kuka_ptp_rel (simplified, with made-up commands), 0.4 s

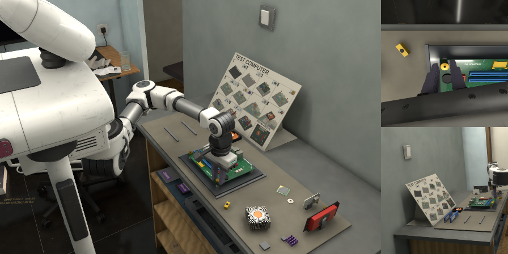R joints -52 92 83 131 84 94 87, 591 -80 57, 0 1 -100, -24 97 1, 21. Torso joints 595. Base. Camera 84 -765 827, 42 72 -55, 86 -50 0

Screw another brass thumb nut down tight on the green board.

PTP_REL {A1 -0.34, A2 2.43, A3 0.94, A4 -0.21, A5 -1.49, A6 -2.40, A7 -49.10}
GRIP(20.7)
SET_torso({t1 -1.1})
